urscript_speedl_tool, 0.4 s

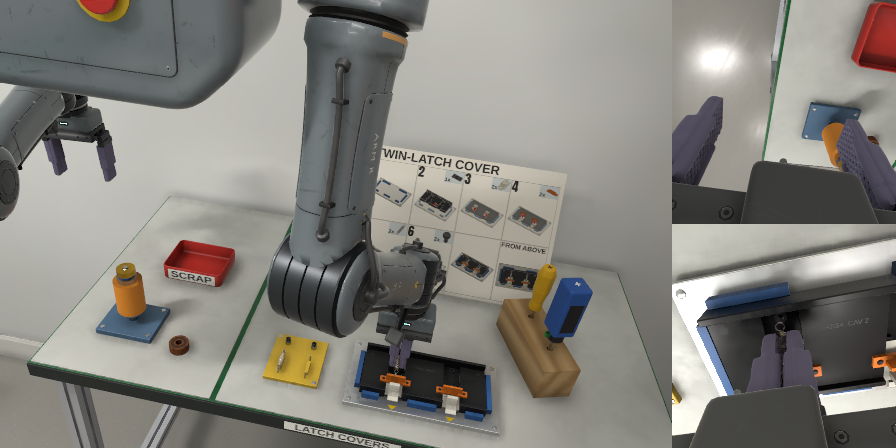R 174 764 712, 0 100 0, 98 0 -19, 6. L -443 566 965, 6 100 -1, 98 -6 -19, 94. Base. Camera 1614, 4 56 83, 100 -8 0

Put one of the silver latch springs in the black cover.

speedl(in_tool([-0.001, 0.002, 0.007, 0.00, 0.00, 0.00]), a=5) # right
rq_move(255) # right
speedl(in_tool([0.000, 0.000, 0.000, 0.00, 0.00, 0.00]), a=5) # left
rq_move(0) # left
set_base([0.000, 0.000, 0.000])
